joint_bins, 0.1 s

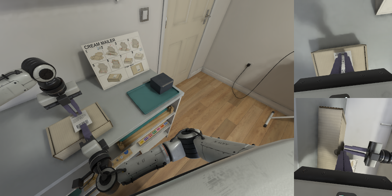R joints 36 0 -95 92 -48 -73 -1, 450 175 88, 92 38 -13, 12 5 99, 0. L joints 75 37 -76 87 72 -92 70, 541 212 95, 9 4 -99, 38 -92 -1, 12. Torso joints 375. Base. Head -18 48. Camera 145 -24 542, 64 -21 -74, -31 -95 0

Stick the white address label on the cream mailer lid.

128 128 128 128 128 128 128 0 127 127 127 126 127 130 128 23 128 128 128 128 128 128
